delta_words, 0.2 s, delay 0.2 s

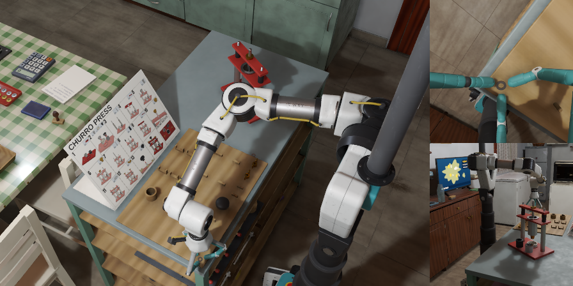R -52 1472 667, 0 100 0, 38 0 93, 23, tips 0 -18 167, 16 9 167, -16 9 168. Base. Camera 1461, 0 78 62, 100 0 0

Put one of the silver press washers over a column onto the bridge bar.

R down 4 tipaway 0 close 3t500502501i498499500m502498500 B500500500
